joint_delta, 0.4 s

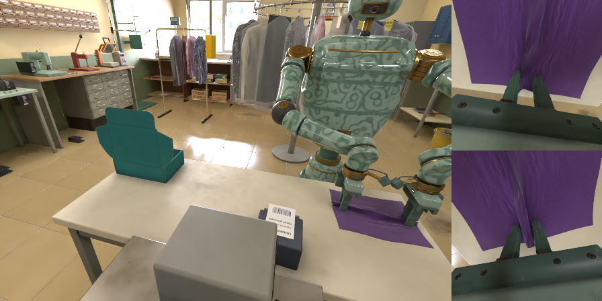R joints 62 10 -82 74 88 -99 8, 461 -26 833, 0 0 -100, 100 -7 0, 23. L joints 71 31 -96 84 95 -83 -12, 474 165 833, 0 0 -100, -100 6 0, 23. Torso joints 383. Base. Camera 1127 -280 1328, -86 -22 -45, -26 96 2

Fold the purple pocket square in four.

R499504498504497499500484 L498504501500497504496484 B500500500
